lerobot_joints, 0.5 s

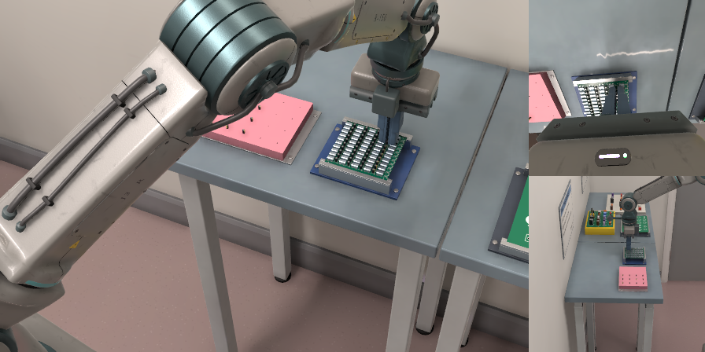R joints 29 54 24 73 -23 58 -10, 667 -165 843, 0 0 -100, 15 -99 0, 3. Torso joints 474. Camera -48 -481 1651, 52 40 -76, 56 -83 -5
{"j1.pos": 28.8, "j2.pos": 53.5, "j3.pos": 24.2, "j4.pos": 73.3, "j5.pos": -23.0, "j6.pos": 58.2, "j7.pos": -10.0, "grip.pos": 2, "t1.pos": 473.9}

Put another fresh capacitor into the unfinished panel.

{"j1.pos": 28.8, "j2.pos": 53.5, "j3.pos": 24.2, "j4.pos": 73.2, "j5.pos": -22.9, "j6.pos": 58.3, "j7.pos": -10.0, "grip.pos": 16, "t1.pos": 473.9}
